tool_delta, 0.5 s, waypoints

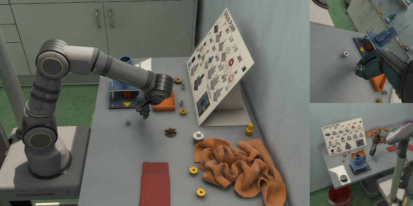R -46 765 870, 0 100 0, -46 0 89, 7, tips 12 30 104, 18 51 105, 3 49 104. Base. Camera 809, -1 63 77, 100 1 0

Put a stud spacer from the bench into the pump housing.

R470583425500499545493t503508498i499492497m500499500 B501499500
